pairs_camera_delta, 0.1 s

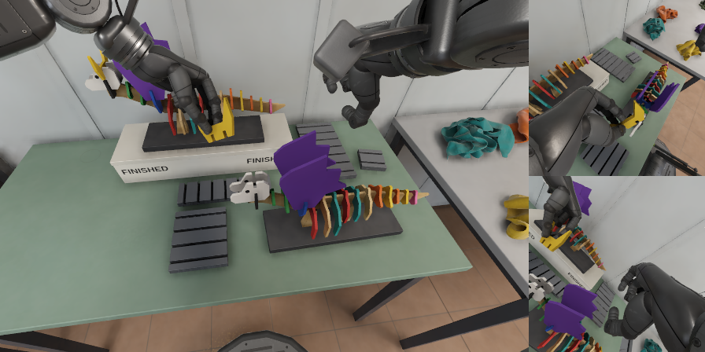R 106 -102 346, 5 43 90, -32 -85 42, 18, tips 17 24 106, 17 70 108, 6 44 74, -10 40 66, -21 39 59. L -95 -88 418, 38 89 25, -45 42 -79, 1, tips 15 -39 124, 24 -55 125, 6 -55 125, -10 -43 56, -22 -42 51. Base. Head -8 47. Camera 1400, 0 -66 -75

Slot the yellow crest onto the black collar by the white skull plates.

R: position x=+45 y=+13 z=+9 rotation rx=-7.6 ry=+0.3 rz=+5.0 grip=+1 thumb thumb_x=+0 thumb_y=+0 thumb_z=+0 index index_x=+0 index_y=+0 index_z=+0 middle middle_x=+0 middle_y=+0 middle_z=+0 little little_x=+0 little_y=+0 little_z=+0 | L: position x=+13 y=+6 z=+3 rotation rx=+5.4 ry=+4.9 rz=+5.7 grip=-1 thumb thumb_x=+2 thumb_y=-17 thumb_z=-6 index index_x=-2 index_y=+9 index_z=-3 middle middle_x=-1 middle_y=+8 middle_z=-4 ring ring_x=+0 ring_y=+0 ring_z=+0 little little_x=+0 little_y=+0 little_z=+0 | head pan=-0.1 tilt=+0.0
